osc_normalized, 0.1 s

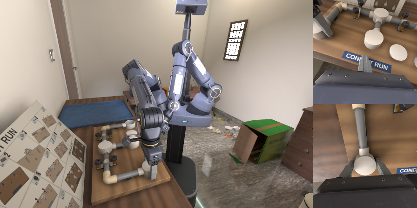R 619 -63 38, 0 0 -100, -83 -56 0, 67. L 442 -123 35, 50 -47 -72, -67 -74 1, 0. Base. Camera 1032 40 478, -91 -19 -36, -22 97 4

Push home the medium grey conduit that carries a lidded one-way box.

[0.002, -0.001, 0.021, 0.000, 0.000, 0.000, -0.35, 0.000, 0.000, 0.000, 0.000, 0.000, 0.000, 1.00, 0.000, 0.000, 0.000]
